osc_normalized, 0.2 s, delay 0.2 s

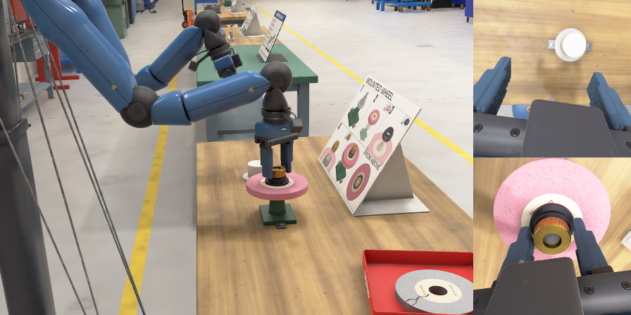R 604 -253 123, 0 0 -100, 84 55 0, 49. L 540 92 230, 36 -10 -93, -12 -99 6, 94. Base. Camera 444 -1521 597, 5 94 -33, 100 -6 -3

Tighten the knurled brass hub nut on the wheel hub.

[-0.004, -0.002, -0.001, -0.002, 0.002, 0.341, -0.04, 0.000, 0.000, 0.000, 0.000, 0.000, 0.000, -1.00, 0.000, 0.000, 0.000]
